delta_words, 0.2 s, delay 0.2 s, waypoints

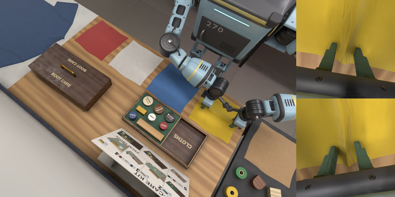R 379 956 412, 0 100 0, -56 0 -83, 35. L 527 956 304, 1 100 -1, 57 0 82, 35. Base. Camera 969, 5 91 42, 100 -6 0

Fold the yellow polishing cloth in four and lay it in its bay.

R left 1 down 4 tipaway 0 close 10 L down 3 tipaway 0 close 11 B500500500
